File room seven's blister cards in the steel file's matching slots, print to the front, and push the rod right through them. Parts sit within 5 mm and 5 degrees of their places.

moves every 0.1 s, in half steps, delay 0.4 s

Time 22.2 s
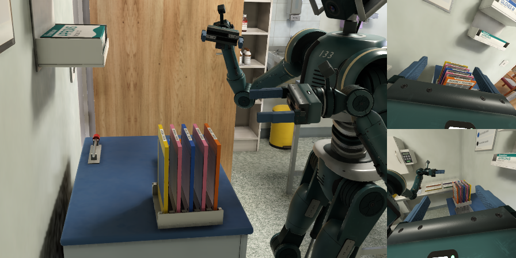C520 R525552591494508400401486505110e557614662 L534565467400508500499488599110e634620465

hold
B500502500
B502507501
B504514502
B505521502
B506527502
B507531503
B507533503
B507533503
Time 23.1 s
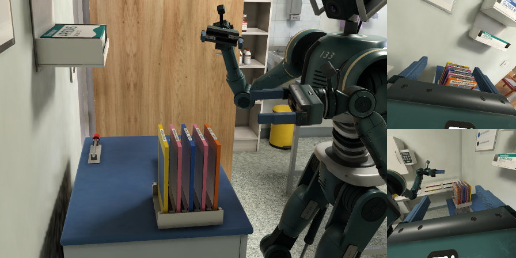C520 R524552585495508400401486504110e556614656 L534564461400508499498488599110e634620460

B507532503
B507529503
B506524503
B504518502
B503512501
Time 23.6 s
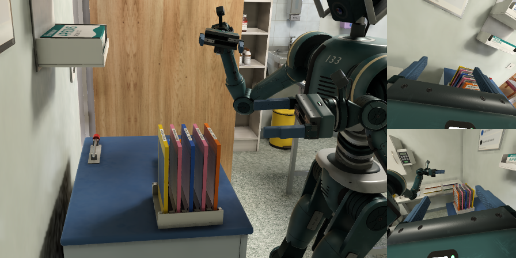C520 R523552566496508400401486503110e554614637 L534565442400508498497488599110e634620442

hold
hold
hold
hold
hold
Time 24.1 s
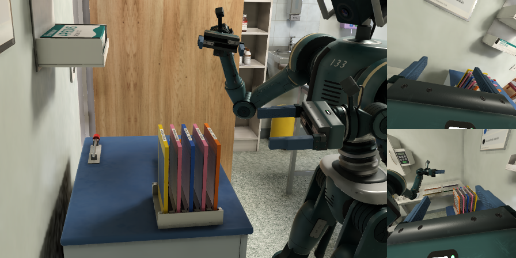C520 R522551556496508400401486502110e553614628 L533565432400508498497487599110e634620433

hold
hold
R492508507504504497460 L495502509497506496460
R481516513507508495460 L488506516492512493460
R473524519508514493460 L482508524490518490460
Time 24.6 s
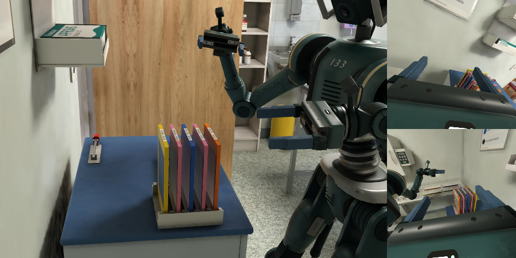C520 R522552556496508400401486502110e553614628 L533565433400508498497488599110e634620433

R468528523512516491460 L476510530486524488460
R465532526513518489460 L473512535485528487460
R462536527515520490461 L474512538484530484460
R458538529516520488500 L475512536484528484460
R457538531516520488500 L475512536483528486460
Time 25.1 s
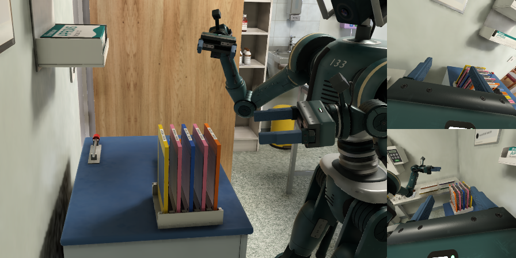C520 R517556560488515402401490510079e555613633 L530566438402515510509495599080e633615427

R459538532516520488500 L475512536484530484466
R460538530516520488500 L476512535484530484500
R460538530516520488500 L476512535486528485500
R459538532516520488500e504490514 L477512537485528487500
R462534531515520490500 L479512534485526487500
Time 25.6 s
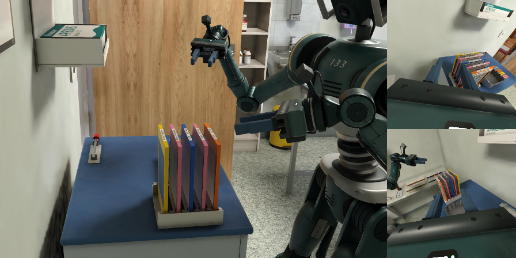C520 R506567568473531409404498528040e558610640 L522570448411533532536507593035e627600416

R465532529515518490500 L481512526486524488500
R467534530515518490500 L481510526487524486500
R464536530515520490500 L478512531486528485500
R462538531516522488500 L476512535483530486500
R461536533516520488500 L479514534483528486500
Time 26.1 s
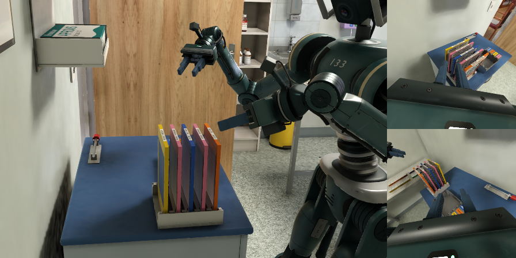C520 R495577577461548422411503546040e559607644 L516574457428551547561513578019e619581408

R461536533516520488500 L480512532484528484500
R462538534516520488500 L478512531484528484500
R463538532516520488500 L478512531483528486500
R465534533515520490500 L478512531483528486500
R469530531512518491500 L479510529486528485500
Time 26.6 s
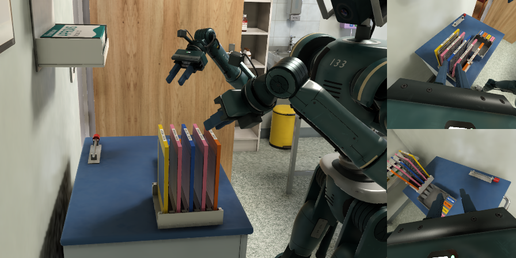C520 R484588586453564439422503563040e558603647 L510577466451568555582513557019e595584413

R472528525512516491500 L479510529486528485500
R478522519511514492500 L480510528485528487500
R482516515507510495500 L484510525485524487500
R490510510504506497500 L486508520488520489500e462470527
L490504513492514493500e478474515
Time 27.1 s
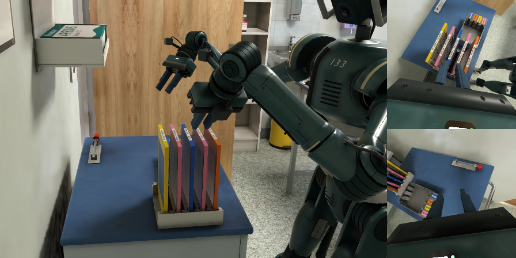C520 R476596594451574454433502574040e556599647 L504580473475580554594507533019e575580423

L494502506495506497500e489484508
Re498506495 L498502503498502499500
L499500502
hold
hold
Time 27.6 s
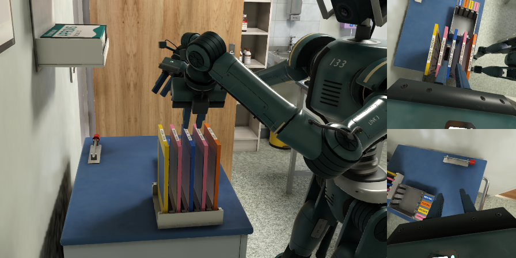C520 R474598596451577460437500578040e555599647 L501582478491587548599501517019e566574430

L489504503
L471512511503498499500
L461520520
L459526523503498499500
L471530523
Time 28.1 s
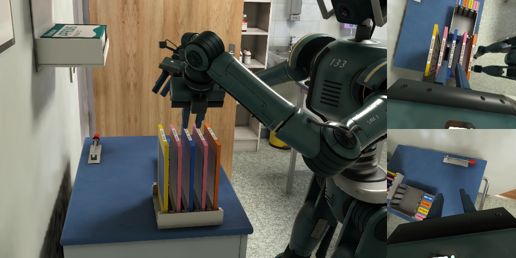C520 R474598596451577460437500578040e554599646 L499582478491587549599501517019e565574430

L485536522502500501500
L494536519
L497532517
L498522512
hold
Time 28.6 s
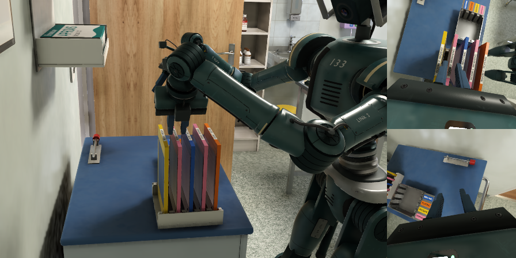C520 R474598596451577459437500578040e554599646 L492589484491586550598500518019e561576436

hold
L501500498500500500489
hold
hold
hold
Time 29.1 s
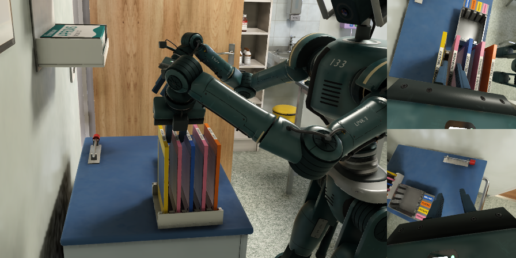C520 R474598596451577459437500578040e554599646 L491594487490586551598500518019e561579437

L500500500500500500497
hold
hold
hold
L500496500
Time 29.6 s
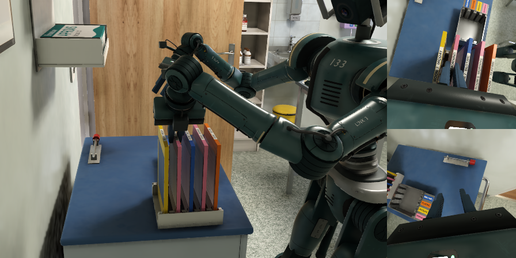C520 R474598596451577459437500578040e554599646 L491594486490586551598500518008e561579437

L500484500
L500466500
L499444502
L500430504
L498436520
L495454536
L490476563
L487492584
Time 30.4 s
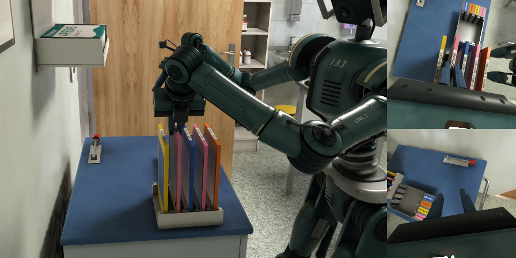C520 R474598596451577459437500578040e554599646 L491585487490586551598500518008e558573438

L484498597
L484498601
L486498602
L492500599
L514502588500502500500
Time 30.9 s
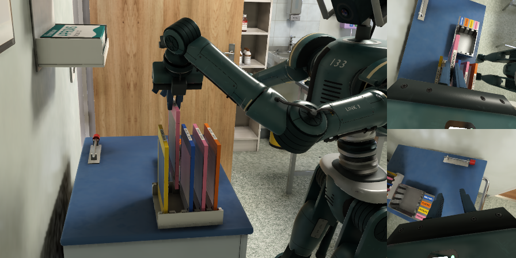C520 R474598596451577460437500578040e554599646 L489577502491586551598500518008e551568449

L539502577
L565502564
L581502555e502526497
L581502548e503528499
L572502543e502518501
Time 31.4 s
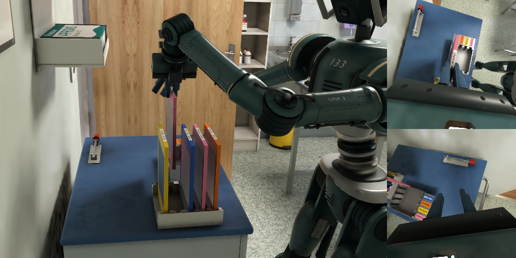C520 R473598596451577459437500578040e554599646 L489577529491586550599500517008e546567462

L553500532500502500500
L533502519
L516500509
hold
hold
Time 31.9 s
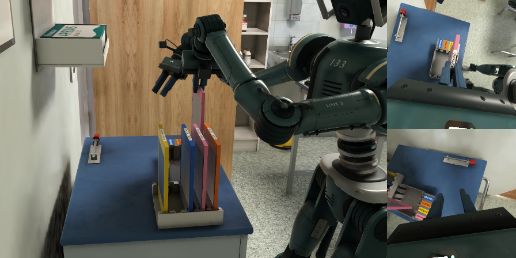C520 R474598596451577459437501578040e554599646 L509578543491586551599501517008e547572462

L500502500
L500512500502500501500
L500526500502502501500
L501534498
L501538498
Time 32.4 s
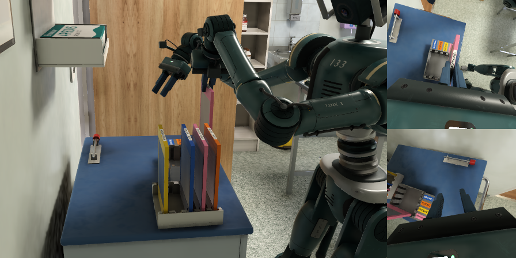C520 R474598596451577459437500578040e554599646 L512578545491586551599501516008e547572462

L500546500
L500550500
L500542500
L500528500
L500514500
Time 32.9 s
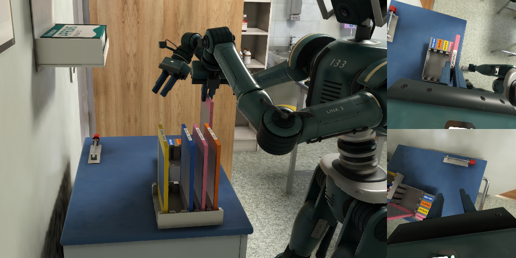C520 R474598596451577459437500578040e554599646 L512589545491585551599501515008e548578460

hold
hold
L500500500500500500511
hold
hold
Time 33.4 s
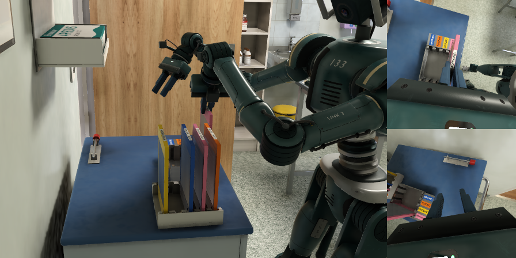C520 R474598596451577459437500578040e554599646 L512594545491585551599501515008e549582459

hold
L500492500
L500476500
L499458497
L497444494
L490450476
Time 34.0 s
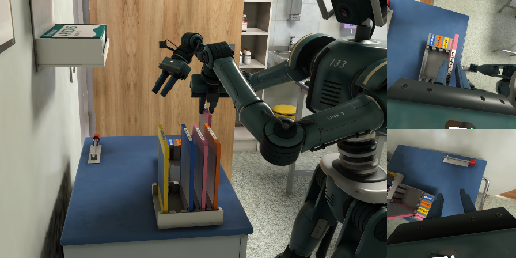C520 R474598596451577459437500578040e554599646 L512594545491585551599501515019e549582459

L480470454
L470490430501498498500
L462498412
L459502401
L459502399502500501500
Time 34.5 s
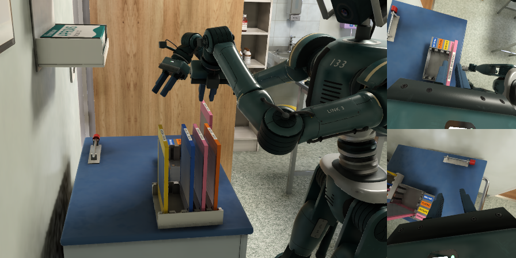C520 R474598596451577459437500578040e554599646 L509582539491585551599501515019e549575457

L458502400
L459502401500498500500
L459502401e512496479
L458502400
L459504406
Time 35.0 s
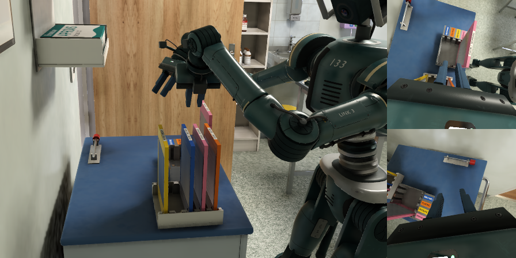C520 R474598596451577459437500578040e554599646 L500582516491585552599501516019e554575445

L463502415
L470500430500498500500
L479500451
L488500473
L496502491499500502500
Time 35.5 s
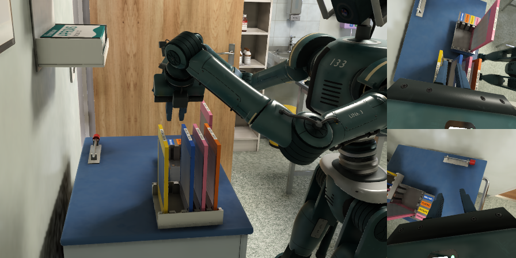C520 R474598596451577459437500578040e554599646 L488583487491585552599500517019e557572441

hold
hold
hold
hold
hold
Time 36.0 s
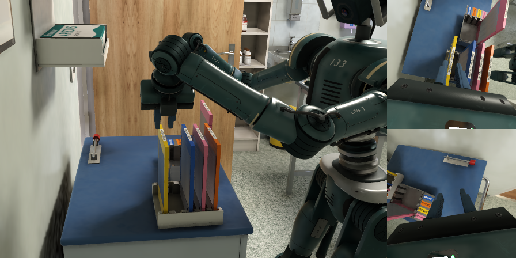C520 R474598596451577459437500578040e554599646 L485583480490585552598501518019e557570440

hold
L498514508
L497530514
L496538519
L498538520
L499534518
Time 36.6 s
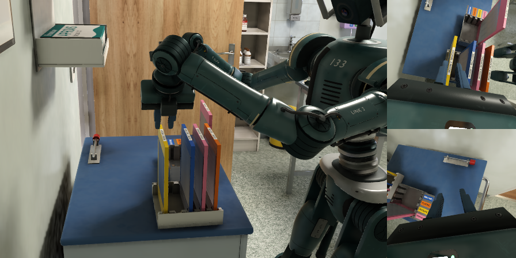C520 R474598596451577459437500578040e554599646 L485583480490585552598501518019e557570440

L499528513500498500500
L499516506
hold
L500500500
L500500500500500500489
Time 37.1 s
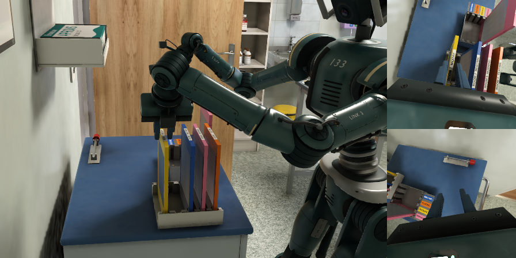C520 R474598596451577459437500578040e554599646 L484594485490585552598501518019e557576441

hold
hold
L500500500500500500497
hold
hold
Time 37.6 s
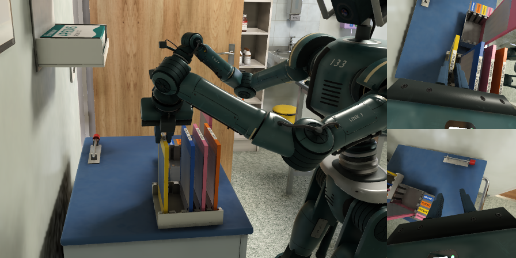C520 R474598596451577459437500578040e554599646 L484594485489585552598501519009e557576441

L500496500
L500482500
L500464500
L499444502
L502432505
L505436519
L508452539
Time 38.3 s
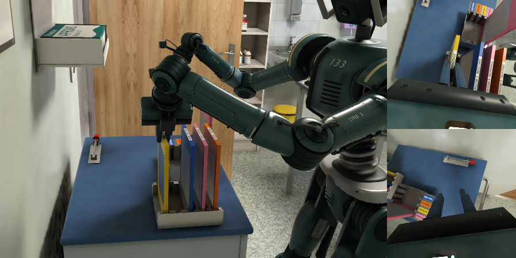C520 R474598596451577459437500578040e554599646 L484590485490585552598501519008e557574441

L510476568
L510492593
L501500604500502500500
L493500606
L500500606
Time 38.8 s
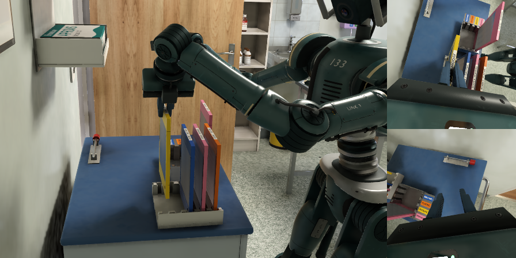C520 R474598596451577460437500578040e554599646 L485577491489585552598501519008e553567445

L515500603500502500500
L540502592
L562502581e494522519
L568502571
L562502565
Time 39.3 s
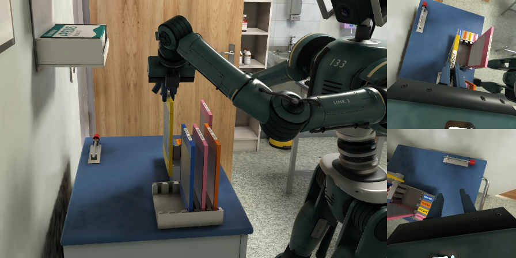C520 R474598596451577460437500578040e554599646 L487577523490585552599501517008e547567459

L548502550
L531500531
L515500513
L504500505500502500500
hold
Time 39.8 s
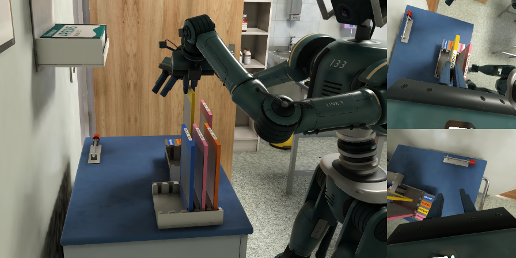C520 R474598596451577459437500578040e554600646 L502578542490585552599501517008e546571463

hold
L498514499501500498500
L498526499503500499500
L499536497
L501540498
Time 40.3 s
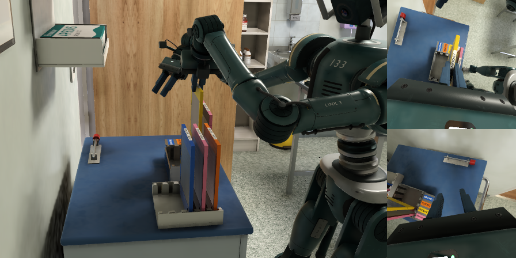C520 R474598596451577459437500578040e554600646 L504578544491585552599501516008e546571463

L500546500
L500550500
L500544500
L500528500
L501514498
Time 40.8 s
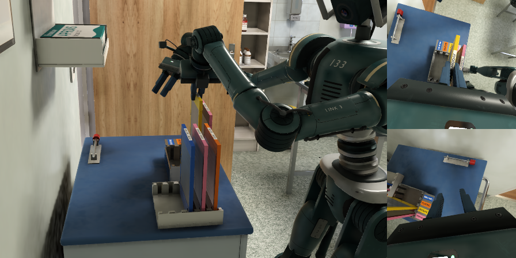C520 R474598596451577459437500578040e554600646 L504586543491584553599500516008e548578461

hold
hold
hold
L500502500498500499511
hold
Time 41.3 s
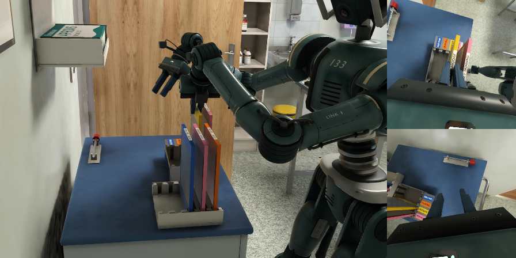C520 R474598596451577459437500578040e554600646 L504594543491584553599501516008e549581460

L500502500500500500500
hold
L500492500
L500478500
L498462499
L499448497
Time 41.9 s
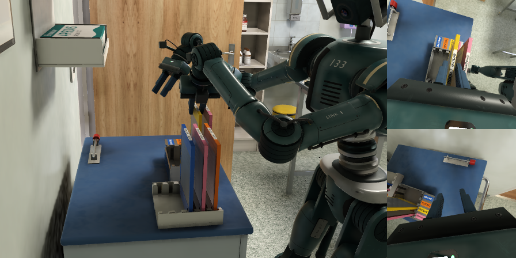C520 R474598596451577459437500578040e554600646 L504595543491584553599500516019e549582460

L503452486
L507466467498500499500
L509482443
L512494422497500501500
L514502409e529514441
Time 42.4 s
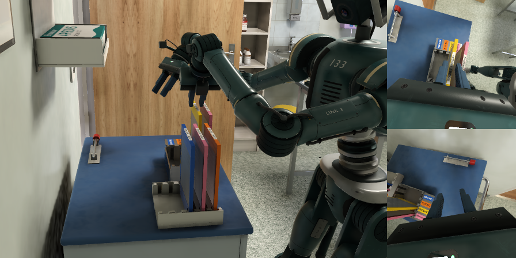C520 R474598596451577459437500578040e554600646 L504585543491584553599501516019e548576460

L517502404497500498500e534516439
L517504404497498498500
L516502403497498498500
L517502404497500498500
L517502404496500500500
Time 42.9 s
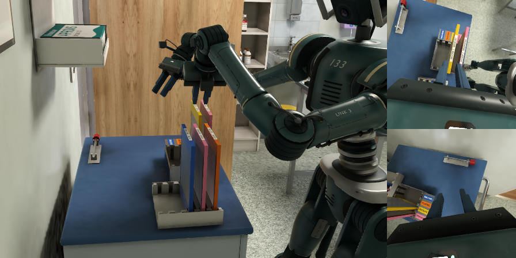C520 R474598596451577459437501578040e554599646 L507582524491585551599501516019e554577446

L514502409
L513502420497500498500e542488455
L510502437e535480462
L507500458e526486474
L504502477
